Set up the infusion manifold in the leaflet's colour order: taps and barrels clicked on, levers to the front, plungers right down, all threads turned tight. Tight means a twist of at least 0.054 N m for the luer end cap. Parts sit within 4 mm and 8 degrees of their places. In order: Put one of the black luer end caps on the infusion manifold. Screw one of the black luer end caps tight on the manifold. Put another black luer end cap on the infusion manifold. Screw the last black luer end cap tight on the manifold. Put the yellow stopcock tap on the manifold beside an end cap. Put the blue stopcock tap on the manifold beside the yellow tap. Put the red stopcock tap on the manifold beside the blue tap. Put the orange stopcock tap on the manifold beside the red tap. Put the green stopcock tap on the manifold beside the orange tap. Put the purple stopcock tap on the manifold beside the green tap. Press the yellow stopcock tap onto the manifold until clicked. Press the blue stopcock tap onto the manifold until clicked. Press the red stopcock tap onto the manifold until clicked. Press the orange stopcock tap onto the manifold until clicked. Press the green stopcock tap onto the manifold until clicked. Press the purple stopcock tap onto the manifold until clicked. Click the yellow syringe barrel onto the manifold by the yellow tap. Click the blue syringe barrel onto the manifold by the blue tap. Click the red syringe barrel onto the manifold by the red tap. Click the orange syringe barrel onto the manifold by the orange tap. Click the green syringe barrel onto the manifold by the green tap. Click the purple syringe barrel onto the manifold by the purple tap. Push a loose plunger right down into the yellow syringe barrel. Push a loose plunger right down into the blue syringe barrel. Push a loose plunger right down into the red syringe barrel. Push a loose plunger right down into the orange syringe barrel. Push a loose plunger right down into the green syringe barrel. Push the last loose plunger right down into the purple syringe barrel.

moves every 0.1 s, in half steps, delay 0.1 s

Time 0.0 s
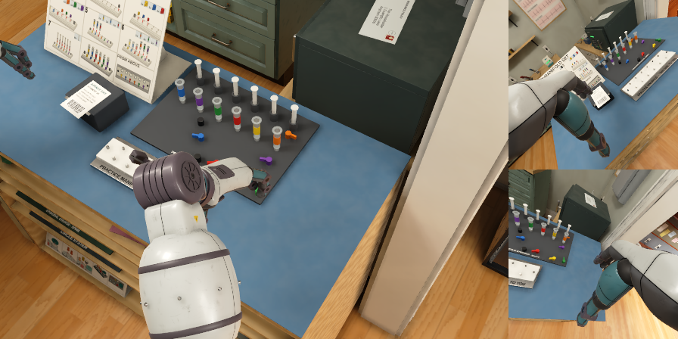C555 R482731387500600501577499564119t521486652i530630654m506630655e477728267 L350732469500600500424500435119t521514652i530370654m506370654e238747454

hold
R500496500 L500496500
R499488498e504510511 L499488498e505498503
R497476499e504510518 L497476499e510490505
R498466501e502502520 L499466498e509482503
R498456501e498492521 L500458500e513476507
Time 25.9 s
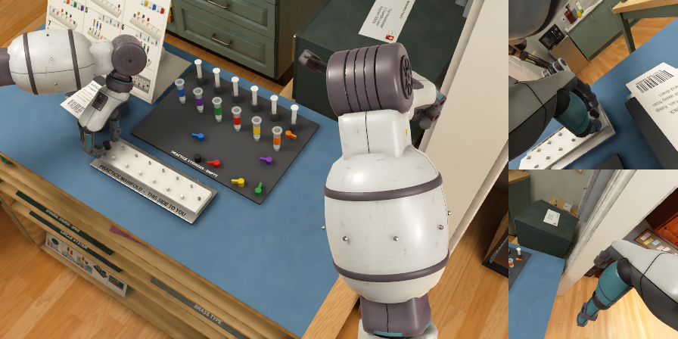C555 R549673383500600501577499564119t521486652i530630654m506630655e536695280 L399784468501600495556504583030t521467653i534417654m509417654e319712451

L498498501503390503500
L497498499503390501500e412480467
L497496499504392501500
L497498499504392499500
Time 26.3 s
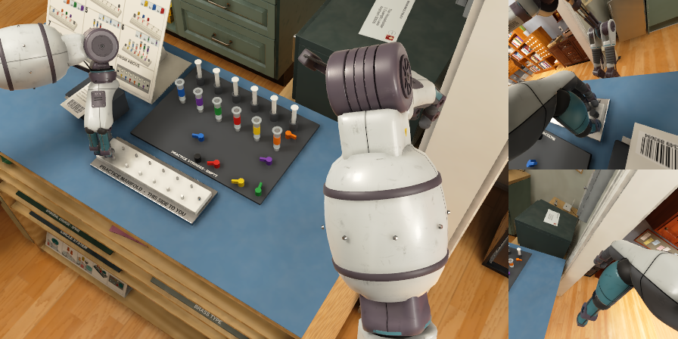C555 R549673383500600501577499564119t521486652i530630654m506630655e536695280 L399784468499600498484502599030t521467653i534417654m509417654e305710446

L497500499504390499500
L498498501503390497500
L497498499501394497500
L497498497501406496500
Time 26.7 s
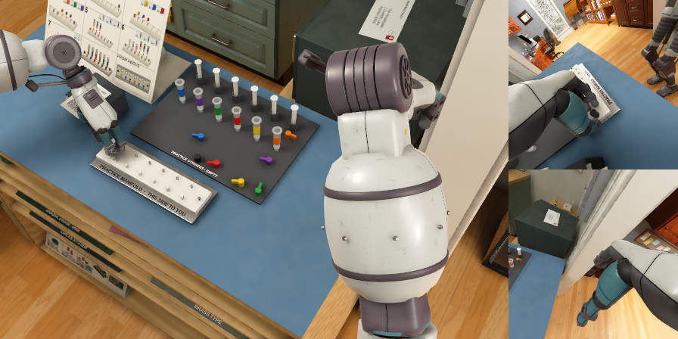C555 R549673383500600501577499564119t521486652i530630654m506630655e536695280 L399783468498600500420498561030t521467653i534417654m509417654e286705437

L499498498501418496500
L501498497503426497500
L501500497502432499500e464490472
L499500498502438499500
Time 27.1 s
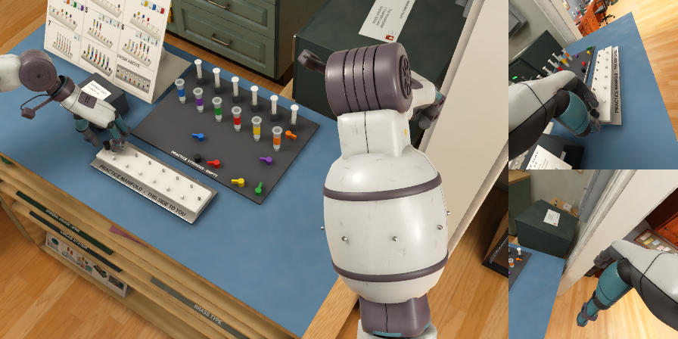C555 R549673383500600501577499564119t521486652i530630654m506630655e536695280 L399783468499600500400499505030t521467653i534417654m509417654e275700428

L499500498501440497500
L502498499503440497500
L501500497502440499500
L501500497502440499500
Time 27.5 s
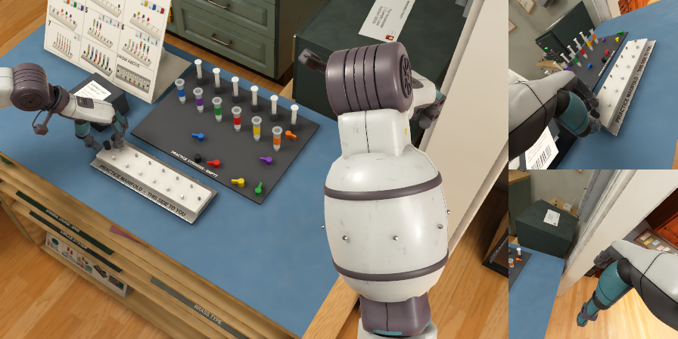C555 R549673383500600501577499564119t521486652i530630654m506630655e536695281 L399783468500600500408499462030t521467653i534417654m509417654e270699425

L501500497502440499500
L502500499503432501500
L500500500501424502500
L502500499501414502500
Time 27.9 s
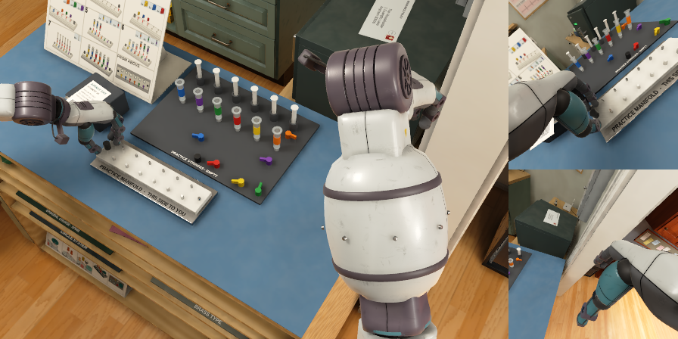C555 R549673383500600501577499564119t521486652i530630654m506630655e536695281 L399783468500600499432500426030t521467653i534417654m509417654e271699426

L502502499501404502500
L504502499503406501500e577532557
L502500499503422503500
L503498501501446504500t500498500i500502500m500502500
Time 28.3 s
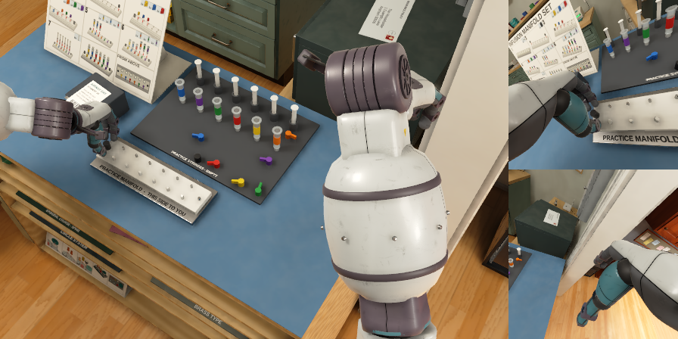C555 R549673383500600501577499564119t521486652i530630654m506630655e536695280 L399783467501600499489499401030t521467653i534417654m509417654e282705434

L499502498499474504500t500496500i500504500m500504500
Li500504500
Lt500496500i500504500m500504500
L499500498501500502500t500497500i500504500m500504500
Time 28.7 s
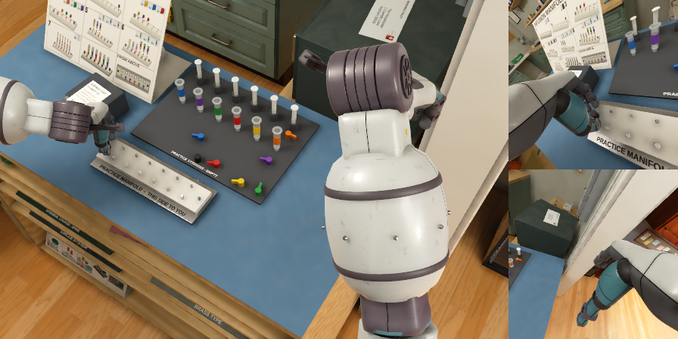C555 R549673383500600501577499564119t521486652i530630654m506630655e536695280 L399783468501600500513500401024t521464653i534420654m509420654e289707438

Lt500497500i500504500m500504500
Lt500497500i500504500m500504500
Lt500497500i500504500m500504500
Lt500497500i500505500m500504500
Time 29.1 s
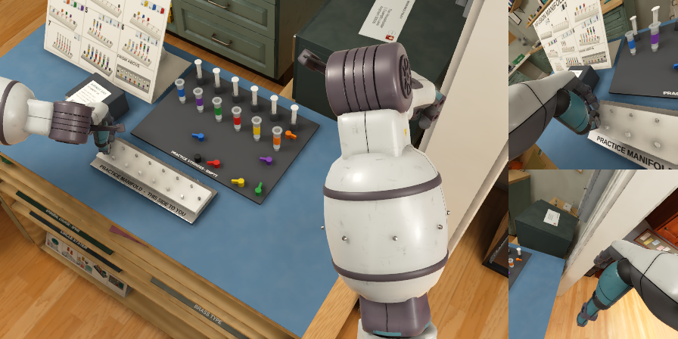C555 R549673383500600501577499564119t521486652i530630654m506630655e536695280 L399783467500600500513500401016t521461653i534425654m509425654e289707438

Lt500496500i500505500m500504500
Lt500501500i500503500m500504500
Lt500498499m500501499
L500502500t501490497i499504498m500503498
Lt501483495i498507497m500505497
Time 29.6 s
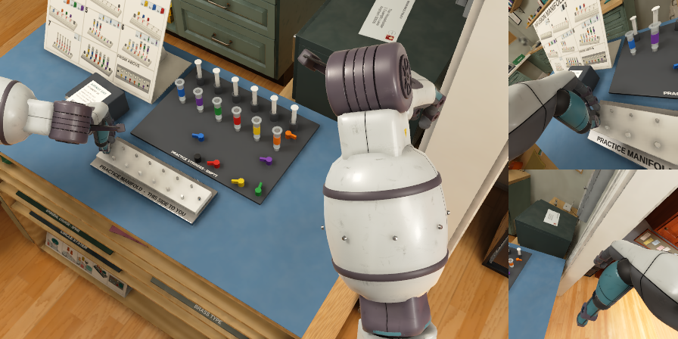C555 R549673383500600501577499564119t521486652i530630654m506630655e536695280 L399783468500600500513500401011t522460653i534429655m509429655e289707438

Lt501487497i499505498m500504498
Li499506498m499505498
hold
hold
L501500502500510500500
